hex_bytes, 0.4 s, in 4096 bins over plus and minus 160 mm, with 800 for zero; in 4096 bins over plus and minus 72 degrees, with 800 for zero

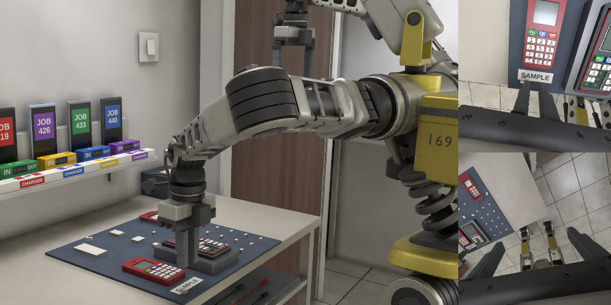R 169 74 1375, 0 100 0, 73 0 68, 110. L -71 403 930, 0 100 0, 63 0 78, 16. Base. Camera 466, 0 20 98, 100 -2 0

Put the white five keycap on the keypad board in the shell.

8008008008008008000007816FE9357FA806819DA7800800800
